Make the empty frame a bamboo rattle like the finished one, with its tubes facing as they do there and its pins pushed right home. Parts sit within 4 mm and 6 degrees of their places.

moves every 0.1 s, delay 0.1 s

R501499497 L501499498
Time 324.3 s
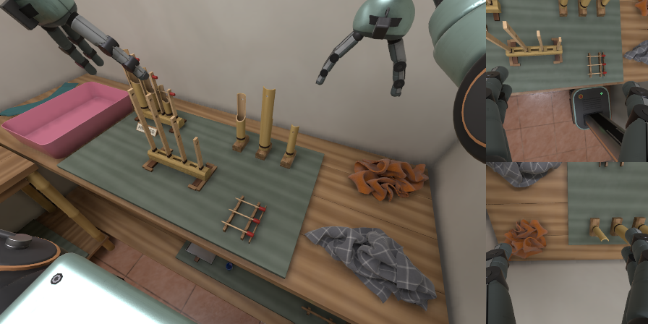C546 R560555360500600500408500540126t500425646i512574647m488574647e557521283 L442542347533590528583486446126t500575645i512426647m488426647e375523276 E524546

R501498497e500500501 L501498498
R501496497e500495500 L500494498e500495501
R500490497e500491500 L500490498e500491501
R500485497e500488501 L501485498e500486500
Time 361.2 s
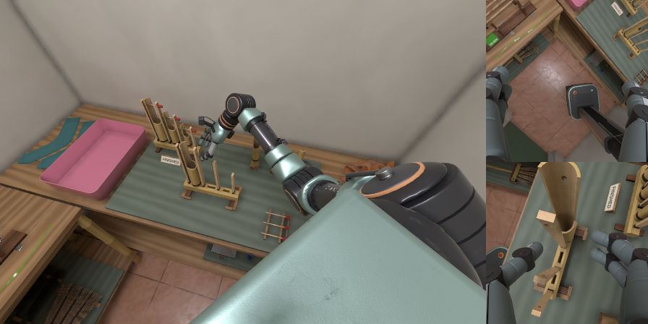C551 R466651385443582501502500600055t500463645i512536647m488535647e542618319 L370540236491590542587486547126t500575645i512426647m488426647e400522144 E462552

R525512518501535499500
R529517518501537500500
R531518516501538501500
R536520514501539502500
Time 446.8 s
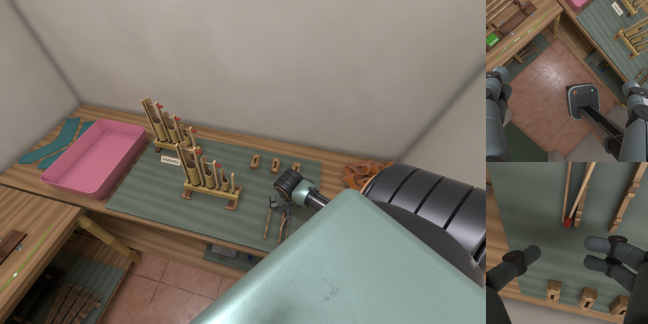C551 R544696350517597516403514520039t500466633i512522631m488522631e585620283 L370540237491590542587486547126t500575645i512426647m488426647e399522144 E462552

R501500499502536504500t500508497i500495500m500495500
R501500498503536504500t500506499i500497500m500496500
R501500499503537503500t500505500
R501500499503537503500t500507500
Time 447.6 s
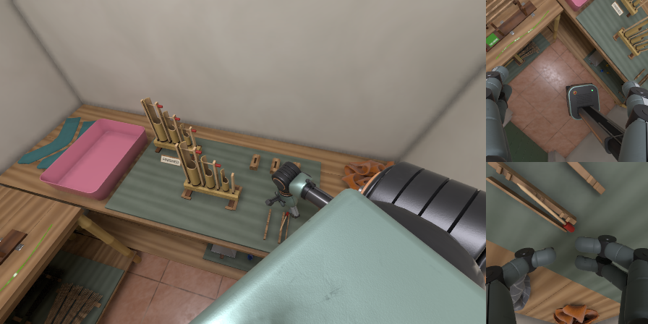C551 R544697348518598503470503595017t500481630i512516631m488516631e583621287 L370540237491590542587486547126t500575645i512426647m488426647e399522144 E462552

R501501498502536502500t500501500i500499500m500500499
R501501498502537502500t500501500
R501502498501537502500m500501500
R500502497501537502500
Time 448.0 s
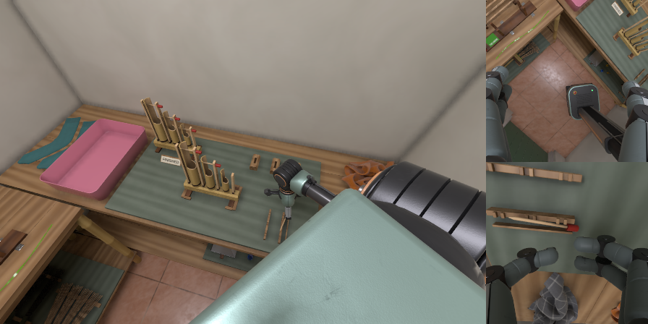C551 R544698348515599496523501597015t500483630i512515631m488515630e583620289 L370540237491590542587486547126t500575645i512426647m488426647e399522144 E462552

R500503497500537501500
R500503496499536501500
R501503496499537501500
R501503496500536501500
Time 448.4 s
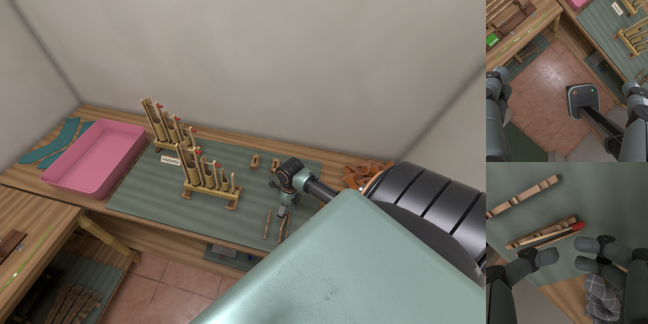C551 R543699346509599489570502572015t500483630i512515631m488515630e584619291 L370540237491590542587486547126t500575645i512426647m488426647e399522144 E462552

R500504497499537500500
R500504496498537500500
R500504496497536500500
R500505496496536499500
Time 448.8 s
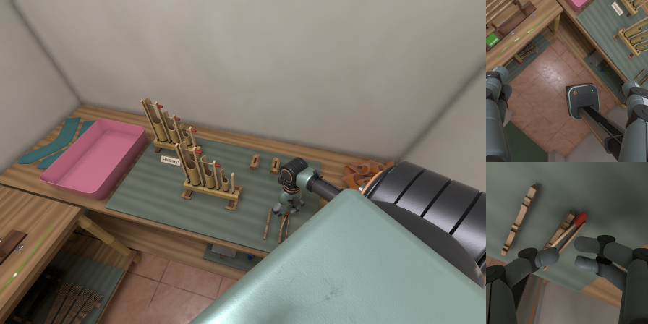C551 R543701345502599483596503527015t500483630i512515631m488515630e585618292 L370540237491590542587486547126t500575645i512426647m488426647e399522144 E462552

R499505496495537499500
R500504496495535499500
R500504496496532499500
R500503496497527499500
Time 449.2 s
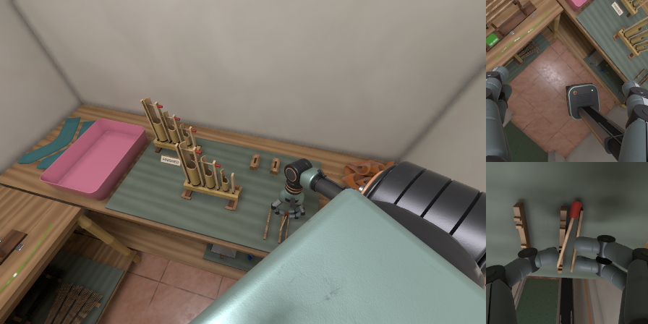C551 R542703343493597478597501476015t500483630i512515631m488515630e586617293 L370540237491590542587486547126t500575645i512426647m488426647e399522144 E462552

R500502496498522500500
R501501498498514500500
R500501499499508500500
R500500499500504500500
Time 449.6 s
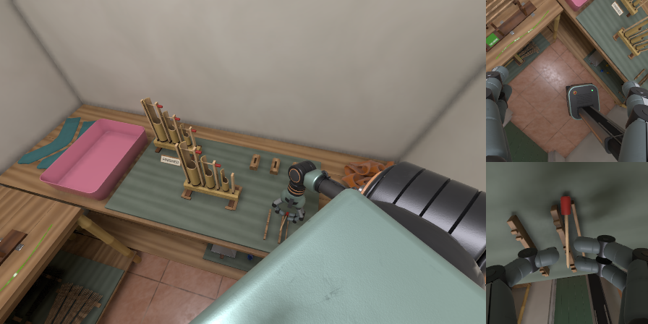C551 R542704342488597477589500454015t500483630i512515631m488515630e587616293 L370540237491590542587486547126t500575645i512426647m488426647e399522144 E462552

hold
hold
R500503499
R500507497
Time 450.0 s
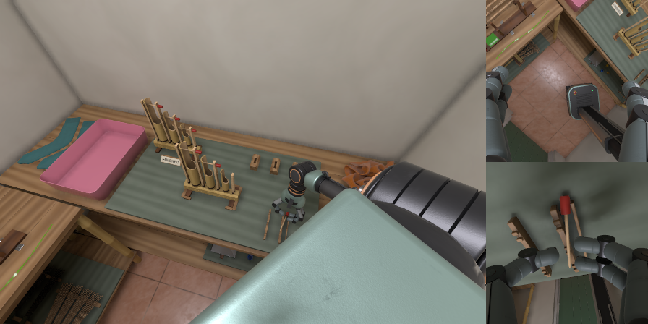C551 R542705342488597478588500453015t500483630i512515631m488515630e587617293 L370540237491590542587486547126t500575645i512426647m488426647e399522144 E462552

R500512495501499501500
R499513495
R500512496501499501500
R499510497
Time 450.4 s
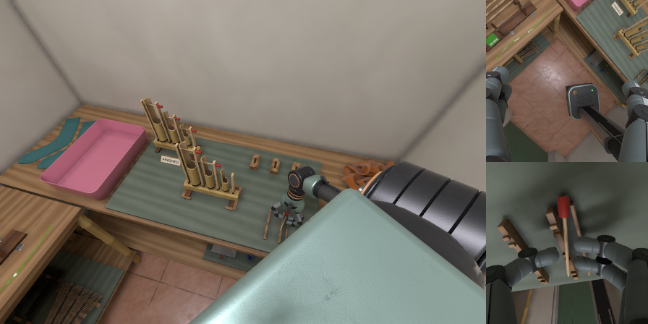C551 R541710340487597478589501454015t500483630i512515631m488515630e585619291 L370540237491590542587486547126t500575645i512426647m488426647e399522144 E462552

R500507498
R500505498
R500503498
hold
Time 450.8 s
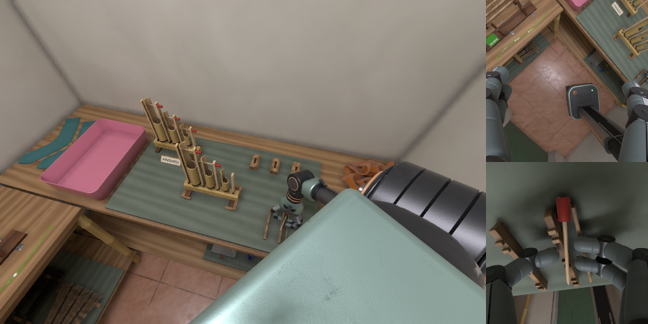C551 R541712340487597479589502454015t500484629i512515631m488515630e583620290 L370540237491590542587486547126t500575645i512426647m488426647e399522144 E462552

hold
hold
hold
Rt500503501i500495500m500496501
Rt500504501
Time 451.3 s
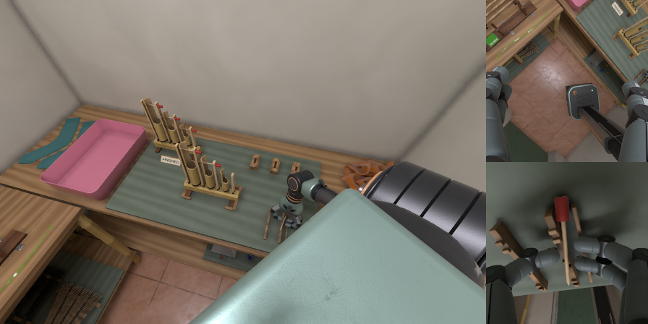C551 R541712340487597479589502454014t500484629i512515631m488515630e583620290 L370540237491590542587486547126t500575645i512426647m488426647e399522144 E462552

Ri500495499m500495500
Rt500504500i500494499m500494499
Rt500503500i500495500m500494500
Rt500503500i500495500m500495500
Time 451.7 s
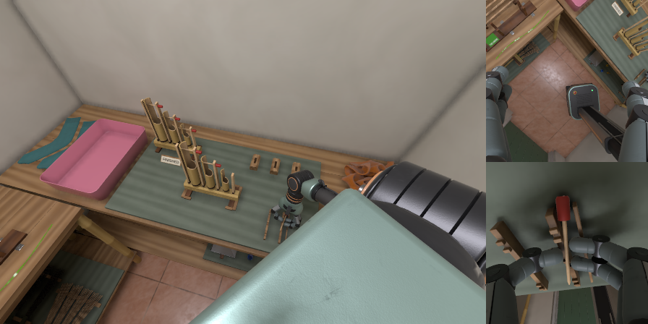C551 R541712340487597479589502454004t500488629i512509630m488509631e583620290 L370540237491590543587486547126t500575645i512426647m488426647e399522144 E462552

Rt500503500i500499500m500499500
Rt500504501i500501500m500501500
Rt500500499i500499500m500498499
Rt500501498i500496498m500496498
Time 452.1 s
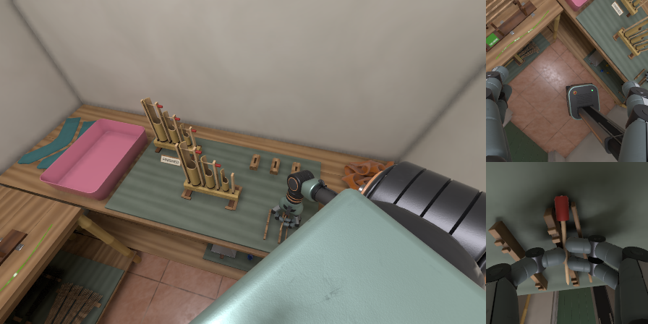C551 R541712340487597479589502454000t500491629i512507631m488508631e583620290 L370540237491590543587486547126t500575645i512426647m488426647e399522144 E462552

R502500499
R501497500t500502499
R500495500t500501500i500498499
R500493499i500499500m500499500
